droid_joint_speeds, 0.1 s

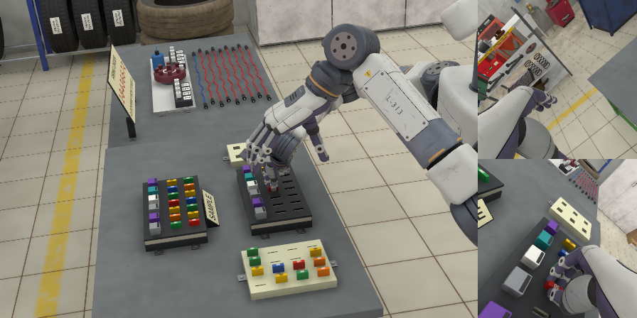R joints 67 53 -85 106 46 -108 133, 506 -345 907, 1 -2 -100, 14 -99 2, 2, tips 15 39 124, 26 57 125, 5 57 124, -10 43 56, -22 42 51. L joints 129 58 -82 96 92 -99 39, 498 306 1366, 0 0 -100, -100 0 0, 96, tips 15 12 123, 21 -106 124, 4 -106 125, -13 -107 122, -28 -104 102. Torso joints 735. Base. Camera 563 1287 1922, 2 -87 -49, -100 2 -8

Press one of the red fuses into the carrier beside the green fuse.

[0.05, -0.01, 0.04, 0.05, 0.04, -0.09, 0.00, 1.00, -0.019, -0.200, 0.090, 0.024, 0.100, 0.040, 0.006, 0.090, 0.050, 0.000, 0.000, 0.000, 0.000, 0.000, 0.000, 0.01, 0.03, 0.01, 0.02, 0.01, 0.00, -0.01, 0.00, 0.000, 0.000, 0.000, 0.000, 0.000, 0.000, 0.000, 0.000, 0.000, 0.000, 0.000, 0.000, 0.000, 0.000, 0.000, 0.000, 0.000, 0.000, 0.00]
